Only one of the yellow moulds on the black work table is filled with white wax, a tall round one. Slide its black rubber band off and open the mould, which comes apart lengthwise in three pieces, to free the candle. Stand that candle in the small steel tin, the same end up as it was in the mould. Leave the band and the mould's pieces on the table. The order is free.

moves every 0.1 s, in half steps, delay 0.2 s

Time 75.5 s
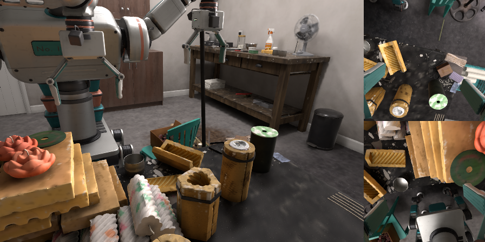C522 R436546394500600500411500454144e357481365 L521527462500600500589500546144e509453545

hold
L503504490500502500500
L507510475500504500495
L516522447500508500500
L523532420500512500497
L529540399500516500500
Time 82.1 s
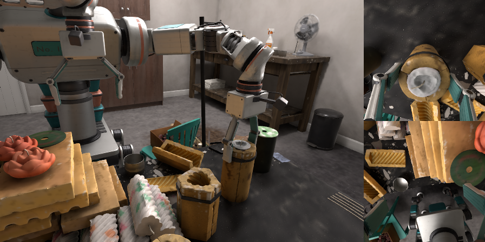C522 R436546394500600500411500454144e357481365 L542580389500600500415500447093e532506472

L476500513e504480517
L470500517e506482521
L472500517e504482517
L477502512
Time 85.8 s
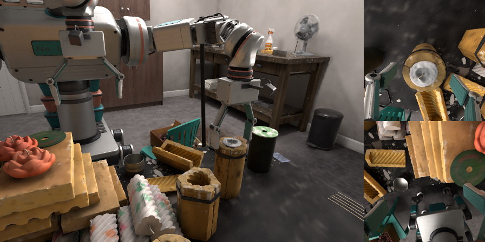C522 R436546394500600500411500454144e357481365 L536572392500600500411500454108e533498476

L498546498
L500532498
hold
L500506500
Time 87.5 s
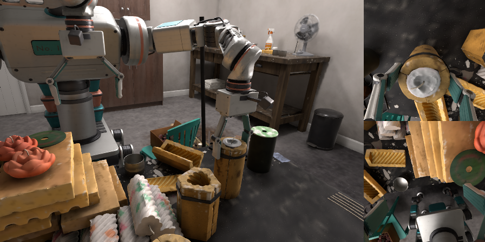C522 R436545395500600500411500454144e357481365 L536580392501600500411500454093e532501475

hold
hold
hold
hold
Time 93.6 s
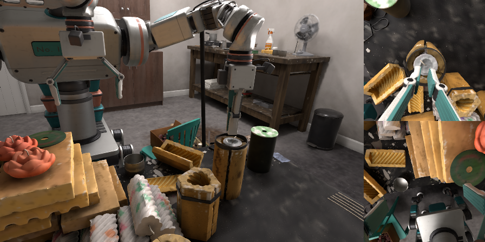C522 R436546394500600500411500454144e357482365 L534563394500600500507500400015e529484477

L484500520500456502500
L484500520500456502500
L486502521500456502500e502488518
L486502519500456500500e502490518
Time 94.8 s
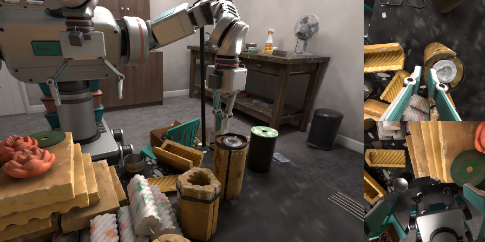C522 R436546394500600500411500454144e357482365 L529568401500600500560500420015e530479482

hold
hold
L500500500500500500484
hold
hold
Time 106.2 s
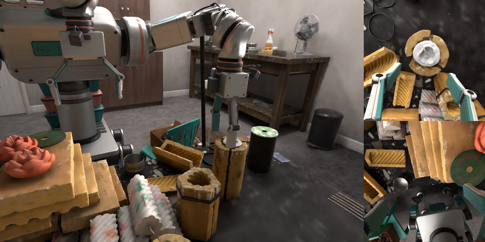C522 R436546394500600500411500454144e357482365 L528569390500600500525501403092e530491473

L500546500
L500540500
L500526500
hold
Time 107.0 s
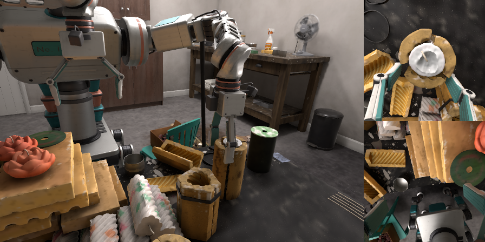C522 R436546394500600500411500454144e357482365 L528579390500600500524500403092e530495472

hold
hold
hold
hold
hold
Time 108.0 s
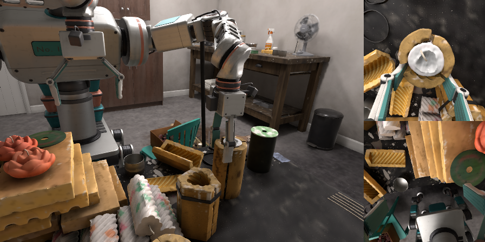C522 R436546394500600500411500454144e357482365 L528579389500600500524500403076e530495472

L484500496e500506498
hold
L494500497
hold
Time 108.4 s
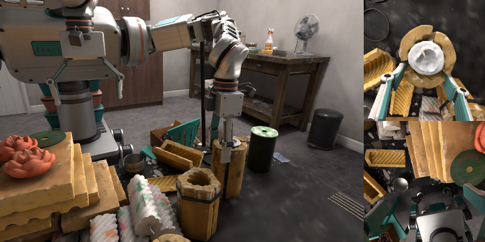C522 R436546394500600500411500454144e357482365 L526579389500600501524500403076e530495471

hold
hold
L496500498
L492500497
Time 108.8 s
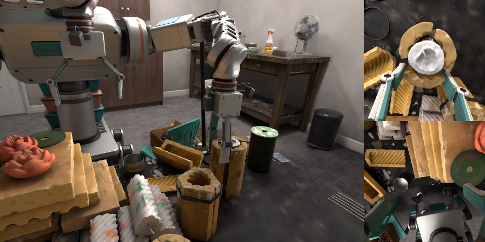C522 R436546394500600500411500454144e357482365 L526579389500600501524501403076e530495471

L489500495
L487500494
L487500494
L487500494
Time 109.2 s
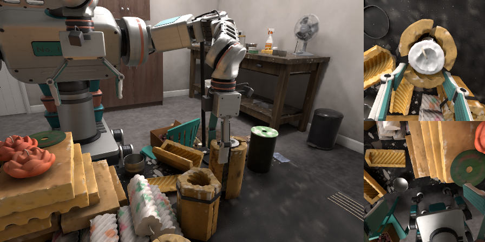C522 R436546394500600500411500454144e357482365 L524579388500600500524500403076e530495470

hold
L494500497500500500518
hold
hold
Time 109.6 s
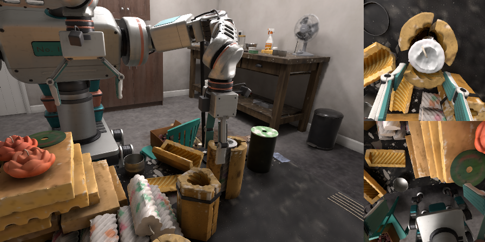C522 R436546394500600500411500454144e357482365 L523579388500600500524500403076e529495469

hold
hold
hold
hold
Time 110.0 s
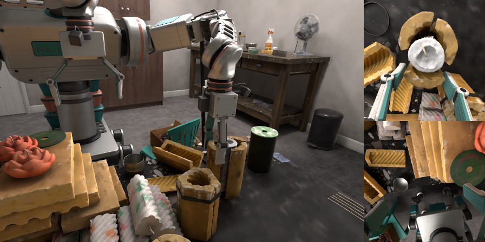C522 R436546394500600500411500454144e357482365 L523579387500600501524500403089e529495469

hold
L502498500
L502482500
L502460500
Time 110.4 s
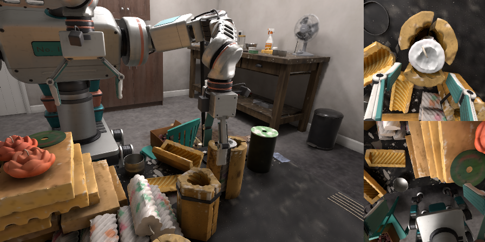C522 R436546394500600500411500454144e357482365 L523579388500600500524500403094e529495469

L500436500
L500422500500500500493
L506428503500492500500
L511444505500482500482
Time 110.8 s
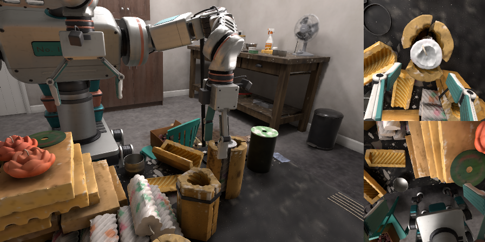C522 R436546394500600500411500454144e357482365 L523571388500600500524500403094e529490470

L521466510500470500500
L525480513500460500489e502488514
L529488515500454500500
L529492515500452500489
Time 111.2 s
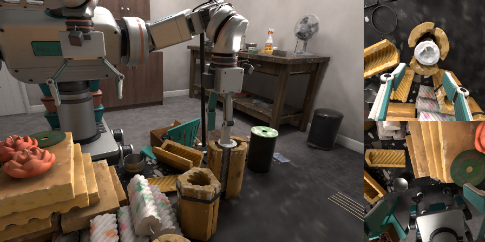C522 R436546394500600500411500454144e357482365 L525563389500600500537500407065e528486472

L530494515500452500500
L531494513500454500491
L531494513500454500500
L527492513500458500497
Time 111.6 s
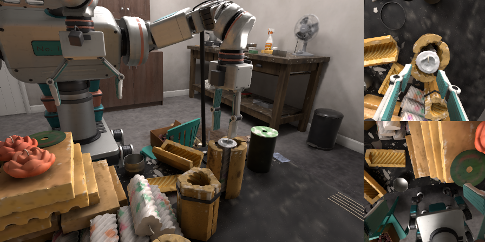C522 R436546394500600500411500454144e357482365 L530562391500600500561500421043e529484475

L521496512500466500500
L515496508500474500500
L510498505
hold
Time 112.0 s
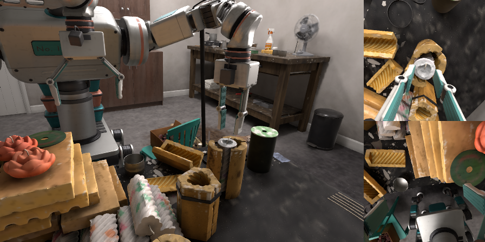C522 R436546394500600500411500454144e357481365 L534561393500600500576500435040e529483477

L502500500
hold
hold
hold
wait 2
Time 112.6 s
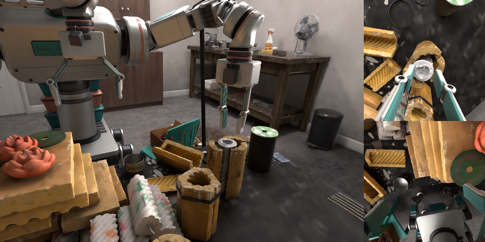C522 R436546394500600500411500454144e357481365 L535561393500600500578500437040e529482477

L498500498
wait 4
L500514500500506500478
L500528502500514500500
L500538502500516500500
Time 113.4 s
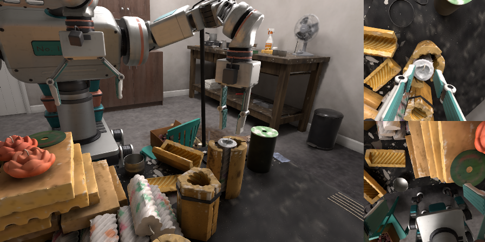C522 R436546394500600500411500454144e357481365 L534561393500600500578500437040e529482476

L500538500500512500500e508526497
L500532500
L500528500
L502520500
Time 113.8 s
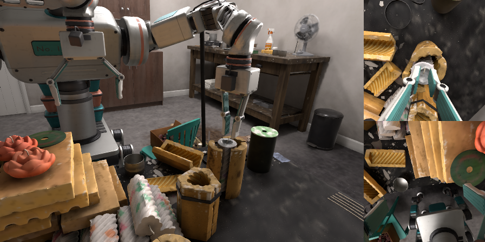C522 R436546394500600500411500454144e357482365 L534566393500600500573500432018e530486476

hold
hold
hold
L500500500500500500482
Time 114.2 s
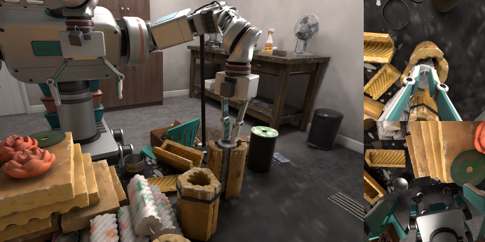C522 R436546394500600500411500454144e357481365 L535570393500600500573500431018e530487476

hold
hold
hold
hold
L498498500
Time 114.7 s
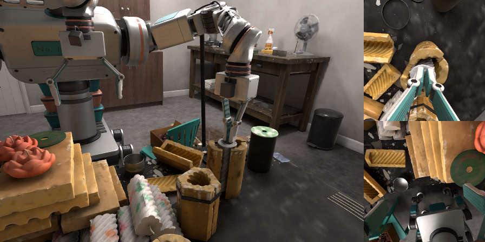C522 R436546394500600500411500454144e357482365 L535570393500600500573500431001e530487476

L496494500
L496488500
L496482500
L498478500
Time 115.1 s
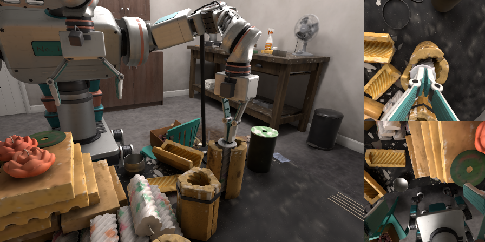C522 R436546394500600500411500454144e357482365 L534569393500600500573500431001e530487476

L498478500
L500476500
L500476500
L500476500
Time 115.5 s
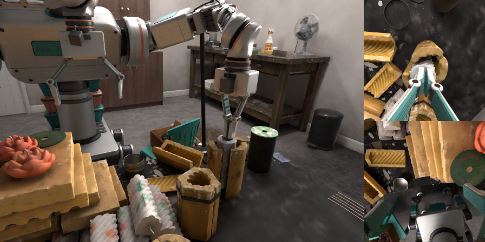C522 R436546394500600500411500454144e357482365 L534566393500600500573500431001e530485476

L500478500
L500484500
hold
hold
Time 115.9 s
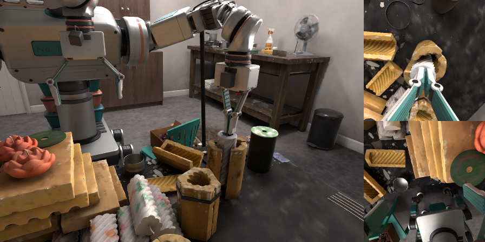C522 R436546394500600500411500454144e357482365 L534562393500600500573500431001e529484476

hold
hold
R494500497 L500480500
R487498494 L500460500
R473496489 L500440500
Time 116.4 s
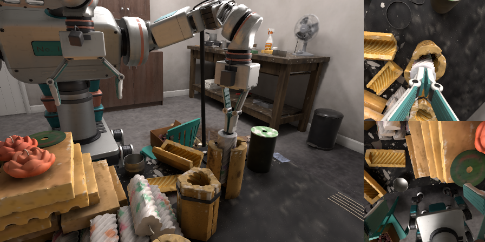C522 R436546394500600500411500454144e357482365 L534562393500600500573500431001e529483476

R459492485 L498430500e491474505
R446490480 L498428502e496484504
R436490475 L498428500e498492502
R427488472 L500426500
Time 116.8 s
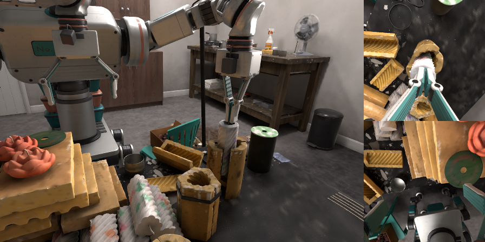C522 R430545392500600500411500454144e351481363 L534552393500600500573500431001e528479477

R419486469 L500424500
R413484466 L500422500e488476497
R411484466 L498420500e490482499
R411486466 L498418500e489482493
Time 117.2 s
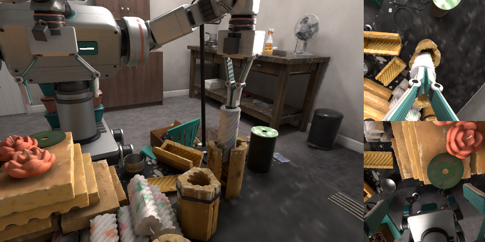C522 R418543387501600500411501454144e338480360 L534540393500600500573500431001e527477477

R413486466 L498420502
R417486467 L479428506
R423486469 L456442515
R432488474 L421468525
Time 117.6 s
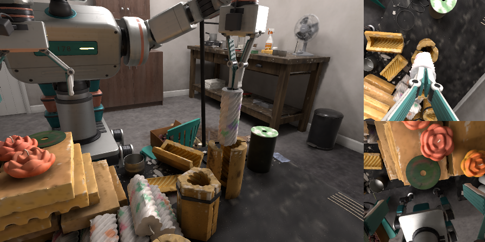C522 R404540381501600500411501454144e322479358 L533527393500600500573500431001e524473477

R442492480 L394492535
R458494483 L373510540e504482539
R469494489 L364516543
L362524545
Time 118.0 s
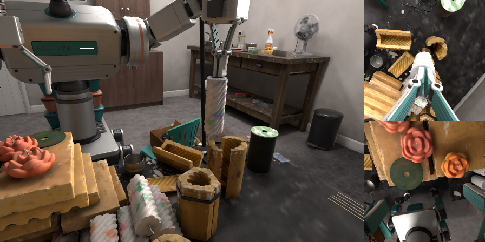C522 R394539378501600500411501454144e311479359 L518524398501600500573499431001e524468482

R492498497 L364532543
L366542544
L371550542e494492497
L373558542
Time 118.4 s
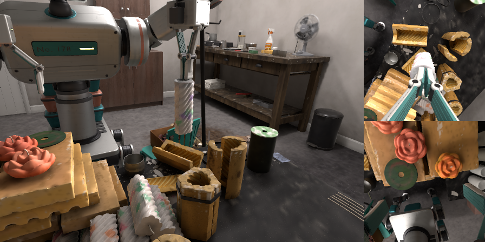C522 R392538377500600500411500454144e309479359 L496529405501600500573499431001e523465485

L373560540
L373562540
L379562539e480494460
L400566533e489512455
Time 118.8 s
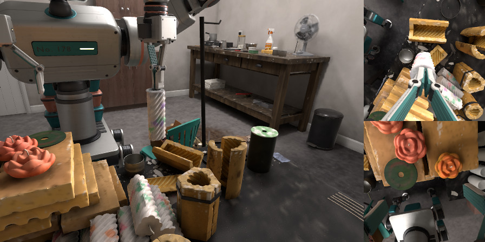C522 R392538377500600500411500454144e309479359 L476538412501600500573499431001e521463482

L427570524e503538452
L456566515e510544461
L477558506
L490536501
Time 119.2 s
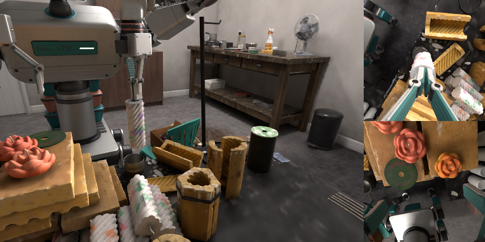C522 R392539377500600500411500454144e309479359 L461551417500600500573500431001e520467475

hold
hold
hold
hold
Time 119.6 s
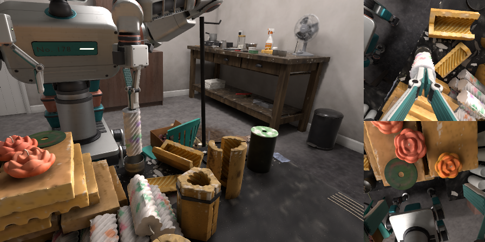C522 R392538377500600500411500454144e309479359 L461555417500600500573500431001e521469473

hold
hold
L500512500
L500528500
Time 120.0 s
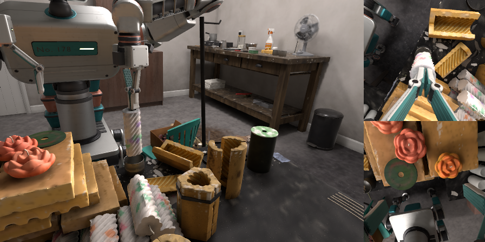C522 R392538377500600500411500454144e309479359 L461554417500600500573500431001e521469473

L500542500
L500548500e506530483
L500554500
L500558502
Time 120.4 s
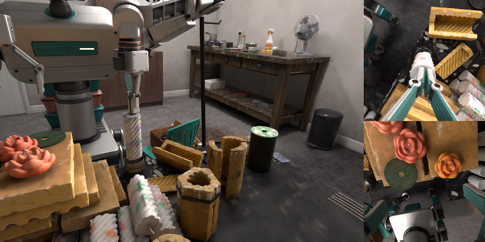C522 R392538377500600500411500454144e309479359 L461561417500600500573500431001e521472471

L500558502
L500550500
L500538500e509532489
L500528500e513534493
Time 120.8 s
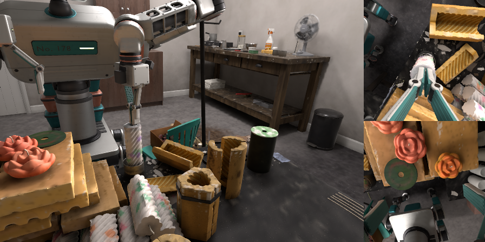C522 R392539377500600500411500454144e309479359 L460570417500600500573500431001e522477468

hold
L500508498500500500524
hold
hold
